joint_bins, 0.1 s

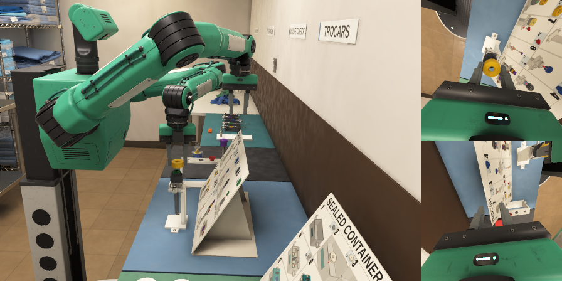R joints 126 17 -108 91 -56 85 -24, 555 -18 371, 0 0 -100, -100 -1 0, 36. L joints 101 1 -90 111 100 -86 30, 364 -115 222, 0 0 -100, 98 17 0, 38. Torso joints 680. Base. Camera 487 -1124 623, -2 95 -31, 100 3 2

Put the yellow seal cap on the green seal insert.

128 128 128 128 128 128 128 82 127 127 127 127 126 129 129 65 128 128 128 128
